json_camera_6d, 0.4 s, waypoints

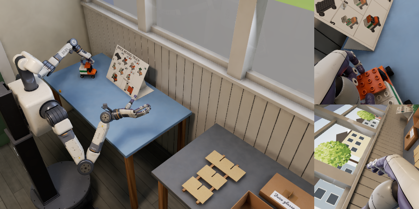R -91 -19 1638, 69 -68 23, 66 47 -59, 96, tips 15 -12 123, 21 106 124, 4 106 125, -13 107 122, -28 104 102. L -592 -334 2432, 1 80 60, -100 -4 8, 27, tips 16 -19 107, 17 -76 108, 6 -45 63, -11 -43 56, -22 -41 51. Base. Camera 1410, -2 -76 -65
{"right": {"position": [-0.091, -0.019, 1.638], "rotation": [-0.293, -0.557, -0.777, 0.658, 0.472, -0.586], "gripper": 0.096, "thumb": [0.015, -0.012, 0.123], "index": [0.021, 0.106, 0.124], "middle": [0.004, 0.106, 0.125], "ring": [-0.013, 0.107, 0.122], "little": [-0.028, 0.104, 0.102]}, "left": {"position": [-0.592, -0.334, 2.432], "rotation": [-0.091, 0.599, -0.795, -0.996, -0.045, 0.080], "gripper": 0.027, "thumb": [0.016, -0.019, 0.107], "index": [0.017, -0.076, 0.108], "middle": [0.006, -0.045, 0.063], "ring": [-0.011, -0.043, 0.056], "little": [-0.022, -0.041, 0.051]}, "base": [0.000, 0.000, 0.000]}

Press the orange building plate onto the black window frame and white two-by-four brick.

{"right": {"position": [-0.091, -0.019, 1.638], "rotation": [-0.292, -0.557, -0.777, 0.658, 0.472, -0.586], "gripper": 0.096, "thumb": [0.015, -0.012, 0.123], "index": [0.021, 0.106, 0.124], "middle": [0.004, 0.106, 0.125], "ring": [-0.013, 0.107, 0.122], "little": [-0.028, 0.104, 0.102]}, "left": {"position": [-0.591, -0.331, 2.433], "rotation": [-0.091, 0.459, -0.884, -0.996, -0.043, 0.080], "gripper": 0.011, "thumb": [0.016, -0.024, 0.105], "index": [0.017, -0.069, 0.105], "middle": [0.006, -0.045, 0.063], "ring": [-0.011, -0.043, 0.056], "little": [-0.022, -0.041, 0.051]}, "base": [0.000, 0.000, 0.000]}
